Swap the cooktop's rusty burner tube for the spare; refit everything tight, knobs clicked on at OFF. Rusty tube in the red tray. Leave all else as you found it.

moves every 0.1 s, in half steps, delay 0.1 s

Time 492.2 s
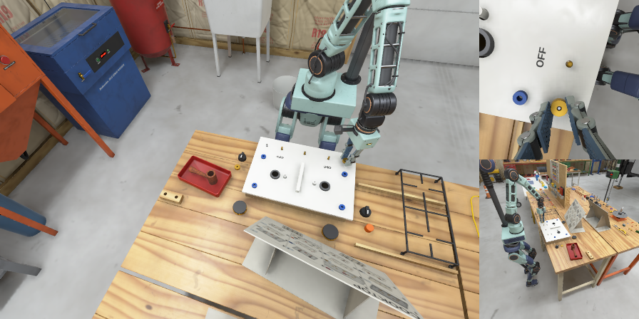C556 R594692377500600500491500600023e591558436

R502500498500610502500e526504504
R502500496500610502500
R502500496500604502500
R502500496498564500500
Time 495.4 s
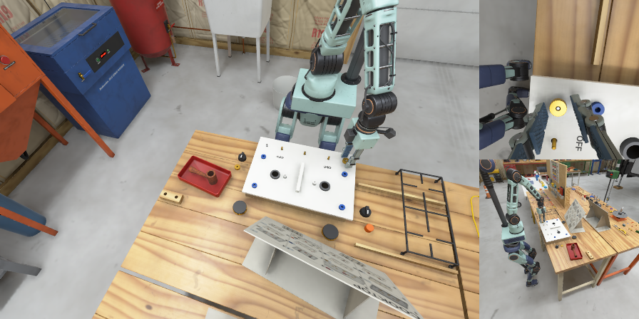C556 R594692376500600500517500401038e580557435

R500502500502388500500
R498500500500388498500
R500498502500398498474
R500500500500436500500
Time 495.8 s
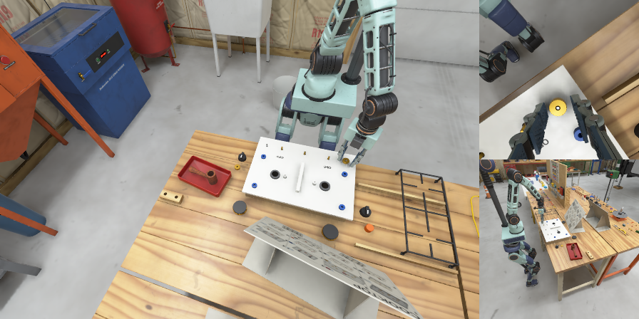C556 R594692376500600500586500448038e578557434

R500500500500478500500
R500500500
hold
hold
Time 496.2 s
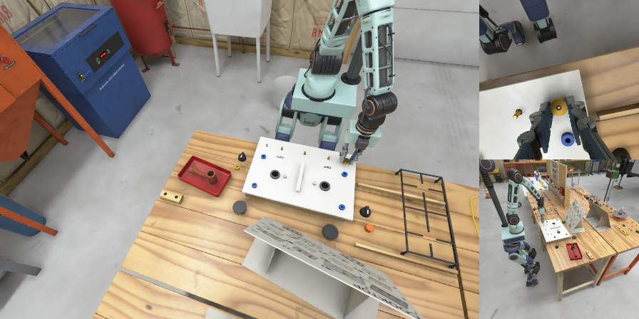C556 R594692376500600500597500474023e577558434

hold
hold
R500500500500546500500
R500500500500594500500
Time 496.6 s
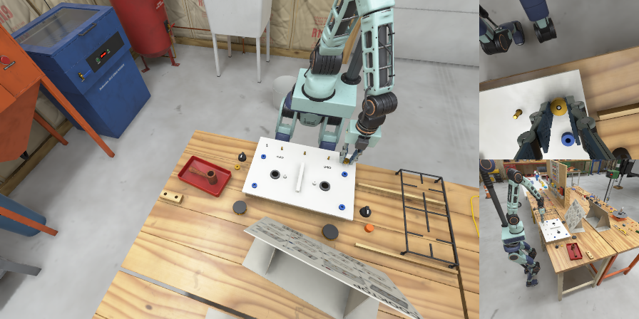C556 R594692376500600500595500470023e577558434

R500500500500610500500
R502500500500612502500
R502500500500610502500
R502500498498612502500
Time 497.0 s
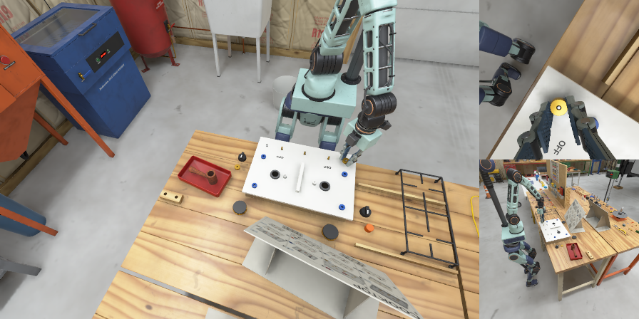C556 R594692377500600500542500409023e580557434

R502500498500610502500
R502500498500608500500
R502500498498610500500
R502500496498612500500
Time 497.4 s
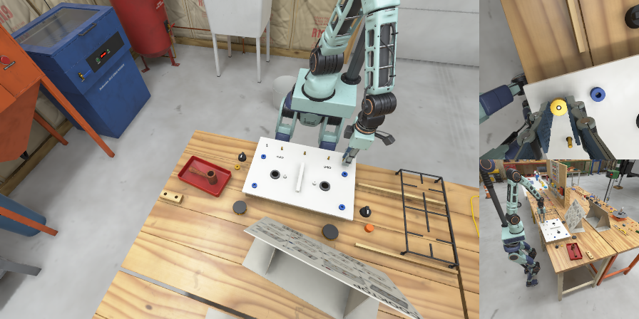C556 R594692377500600500460500408023e582557435

R502500496500610502500
R502500496500610502500
R502500496498610502500
R500500496498610502500e520500506
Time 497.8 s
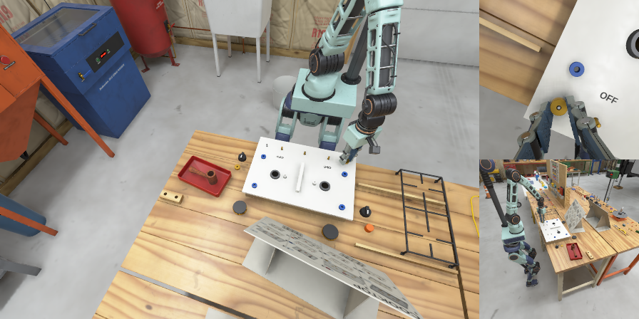C556 R594692377500600501405500469023e585557435

R500498496498612502500
R500498496498612502500
R500498496498612502500
R500498496498610502500
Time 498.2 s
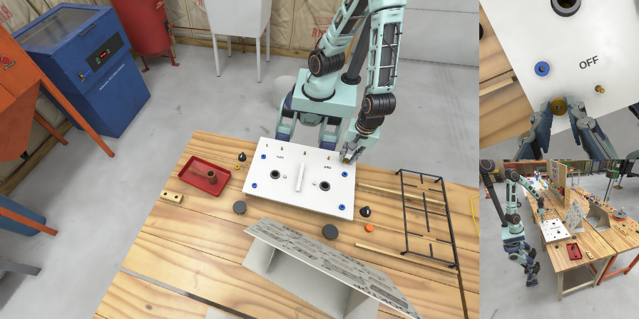C556 R594692377501600500414500551023e588557436

R500500496500612502500
R498498496500610502500
R498498496500610502500
R498498496500612502500
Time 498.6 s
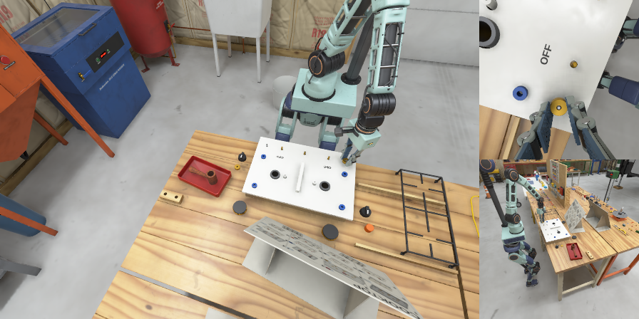C556 R595693377501600500492500600023e591558436

R498498496500610502500
R498498498500610502500
R498498498500612502500e528504502
R500498498500604502500
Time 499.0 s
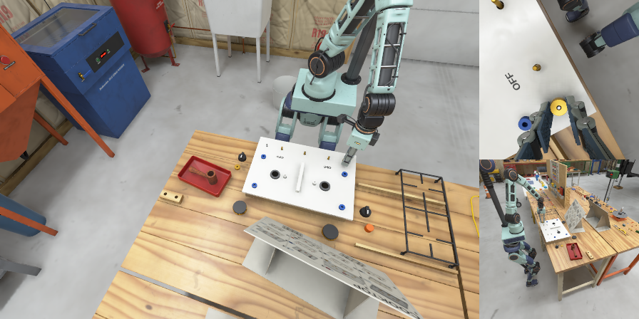C556 R594693377501600500561500580023e594558437

R500498498500564502500
R500498498500522502515
hold
hold
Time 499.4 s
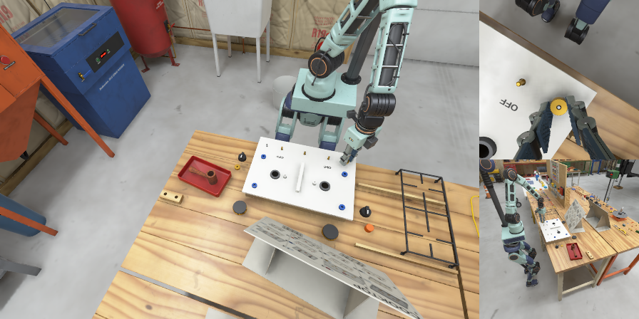C556 R594692376500600500587500550027e598558437

hold
R500502502500492500500
R500502502502452500500
R498500500502410500500
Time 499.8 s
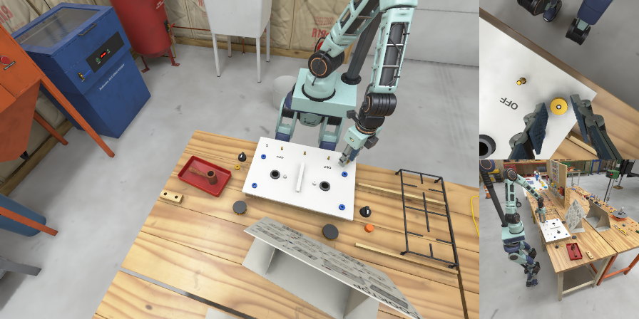C556 R595693376500600500583500556038e598558437

R498500500500392498500
R500500500500390498500
R500498500500390500500
R502500500500390500500
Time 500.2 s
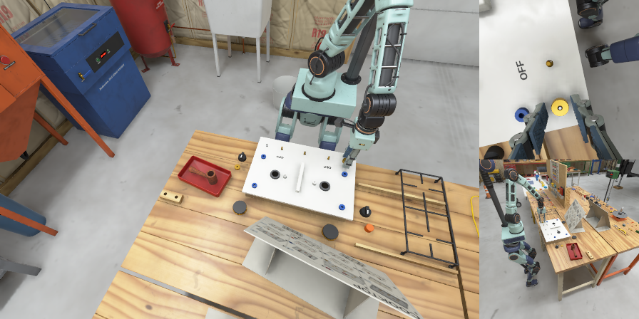C556 R594692376500600500517500599038e594558436

R500500502500390498500
R500500500500390498500
R500500500500390498500
R500500500500390500500
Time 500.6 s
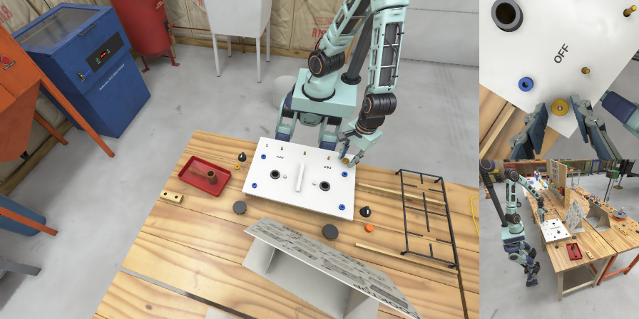C556 R594692376500600500437500578038e590557436

R500500500500390500500
R500500500500388500500
R500500500500390500500
R500500500502390498500
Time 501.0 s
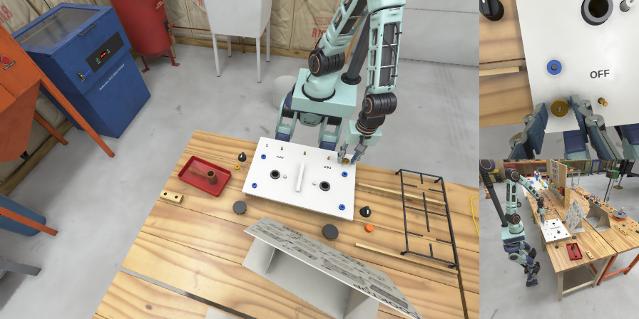C556 R594692376500600499400500504038e587557436

R500500500502390498500
R498500498500390500500
R500498500500390500500
R500500500500388500500
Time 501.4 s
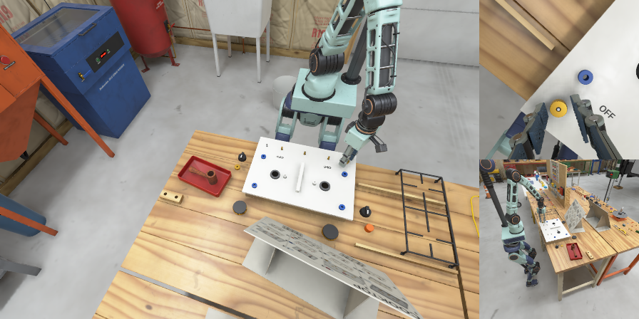C556 R594692376500600500430500429038e584557435

R500500500500388498500
R500500502500388498500e494502499
R500500500500390500500
R500500500500390500500
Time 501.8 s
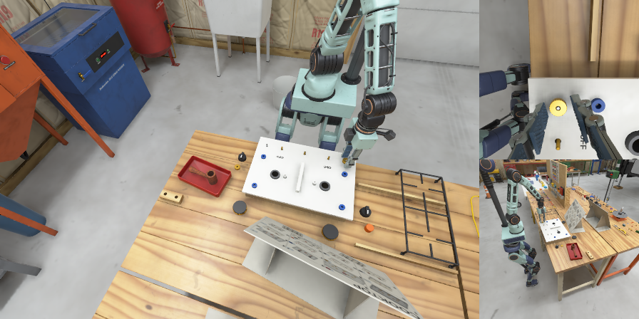C556 R594692376500600500507500400038e581557435

R498500500500390500500
R500500500500390500500
R500500500502390500500
R500500500502398498474
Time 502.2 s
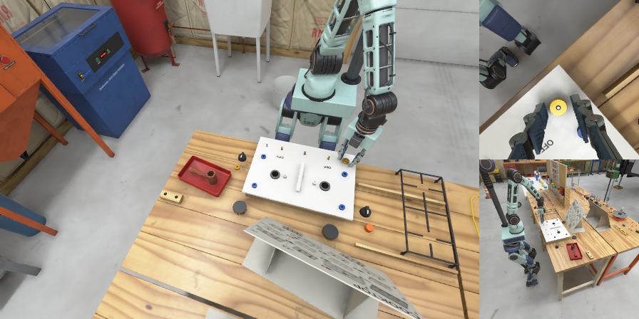C556 R595692376500600500579500439038e579557434

R500500500500436498500
hold
hold
R500500500500500500500
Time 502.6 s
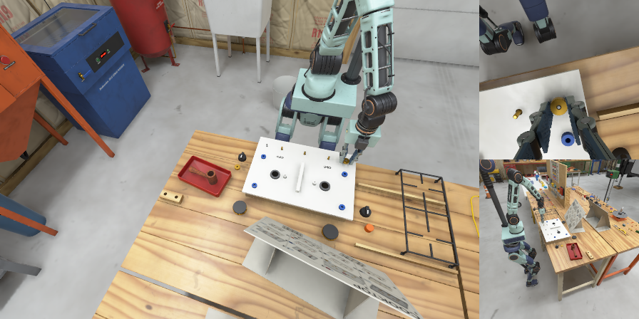C556 R594692376500600500597500474024e577558434

hold
hold
hold
R500500500500548500500
R500500500500594502500
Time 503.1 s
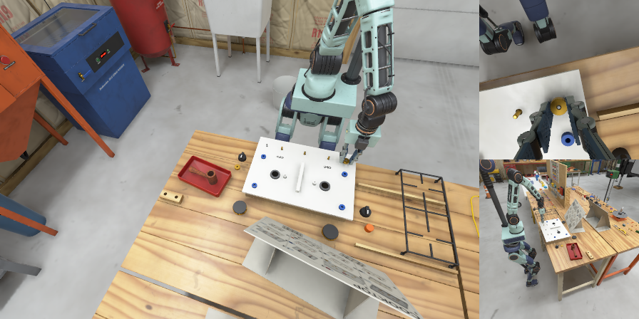C556 R594692376500600500597500474023e577558434

R502500500500610502500
R502500500500610502500
R502500500500610502500
R502500498500610502500
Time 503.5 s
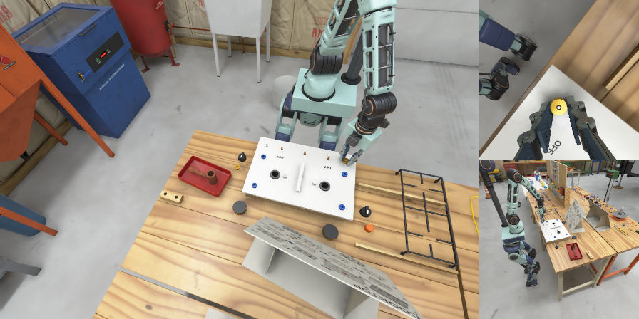C556 R594692377500600500551500414023e579557434

R502500498500612500500
R502500498500610500500
R502500498500612502500
R502500496500612502500
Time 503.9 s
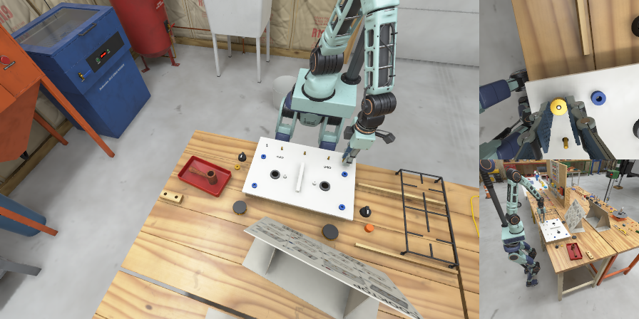C556 R594692377500600500470500405023e582557435

R502500496498610500500
R502500496498612500500
R502500496498610502500e520500504
R502500496498610502500
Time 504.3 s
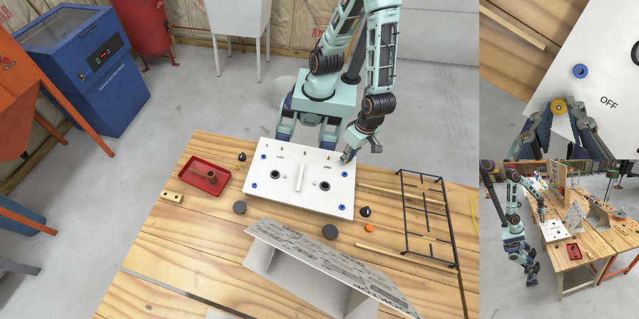C556 R594692377500600501408501460023e584557435

R500500496498610502500
R501500494500610502500
R501500494500610502500
R500500496498612502500
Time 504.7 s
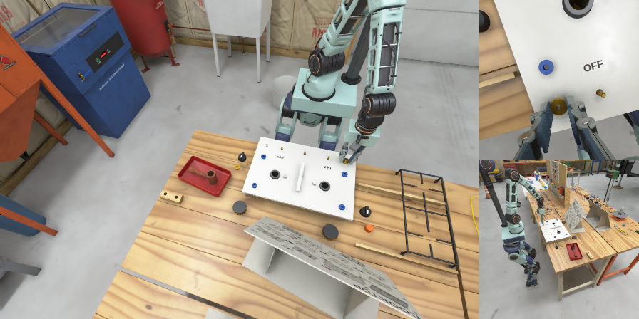C556 R594692377501600501409500541023e588557435

R500500496498614502500
R500500496500612502500
R498500496500610502500
R498500496500612502500
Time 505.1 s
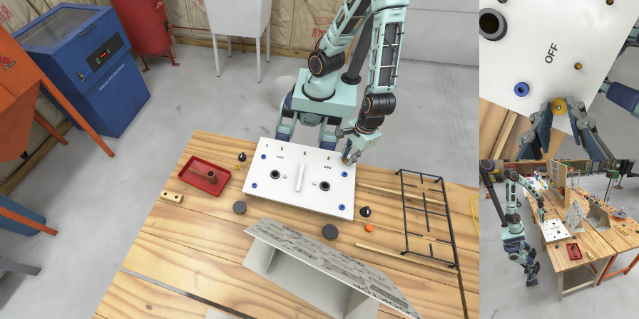C556 R595693377501600500481500598023e591558436

R498500498500610502500
R498500498500610502500e526504504
R498500498500612502500
R500500498500602502500
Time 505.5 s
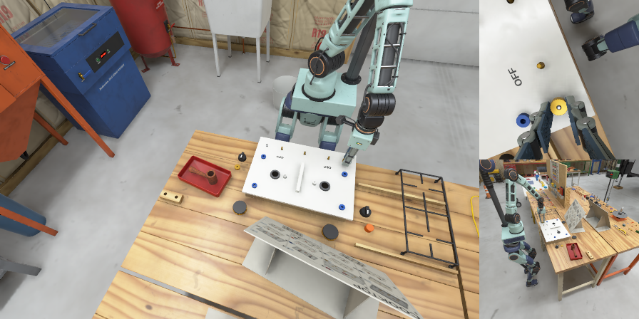C556 R595693377501600500552500585023e594558437

R500500498500566502500
R500498500500524502515
hold
R500500500
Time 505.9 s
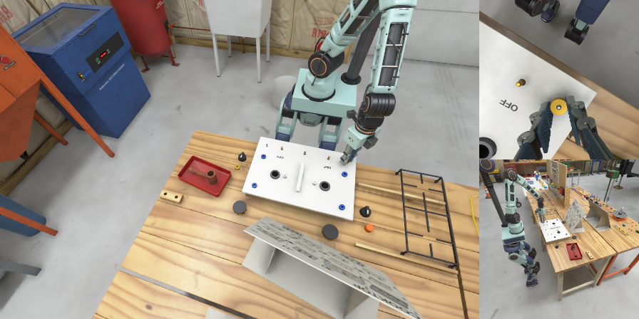C556 R594692376500600500587500549026e597558437

hold
R500502500502490500500
R500500500500450500500
R500500500500408500500
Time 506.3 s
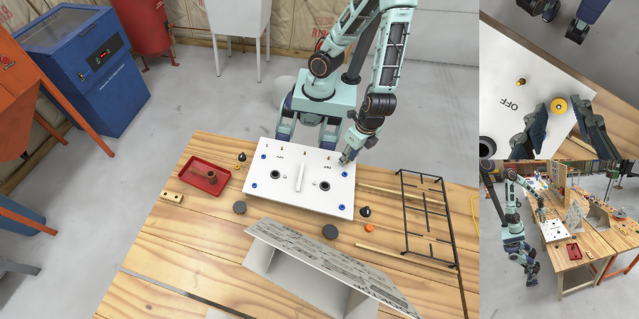C556 R595692376500600500585500552038e598559437

R500500502500388498500
R500500500500386498500
R498500500500386500500
R500500500500386500500
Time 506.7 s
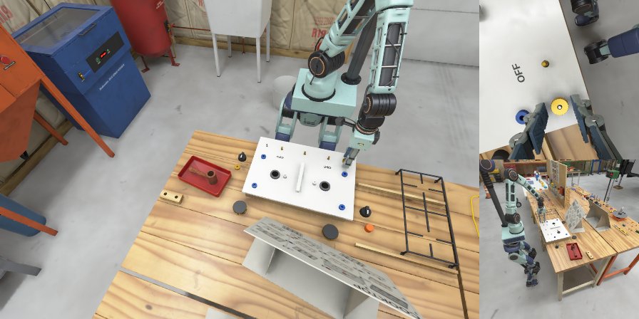C556 R594692376500600500525500597038e593558436

R500500500500386500500
R500500500500386498500
R500500500502386498500
R500500500500386500500
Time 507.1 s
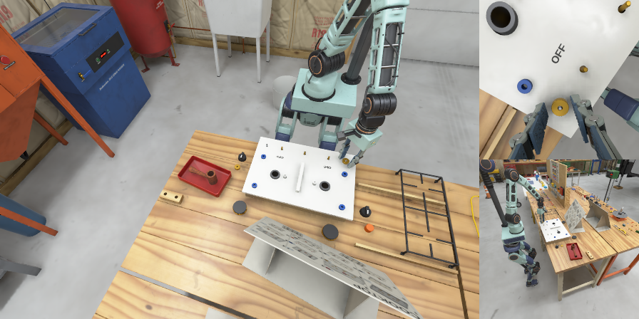C556 R594693376500600500442500581038e589557436

R500500500500386500500
R500500500500386500500
R500500500500386498500
R500500500502386498500
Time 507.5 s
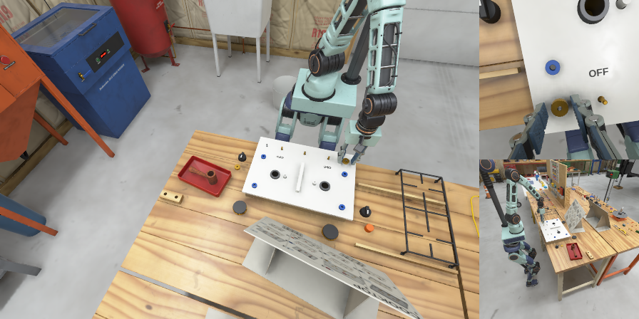C556 R595693376500600500400500496038e585557435

R500500500500386500500
R500500500500386500500
R500500502500386500500
R500500500500394500474
